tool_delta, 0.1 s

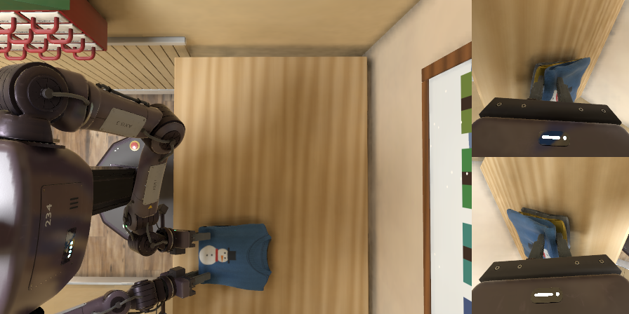R -129 1229 -329, 69 72 7, -72 69 5, 24. L -129 1229 -209, 70 71 -5, 71 -70 7, 25. Base. Camera 2092, -2 100 3, 100 2 0

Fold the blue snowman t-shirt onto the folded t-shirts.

R500497501500500500501 L499504500500500500500 B500500500
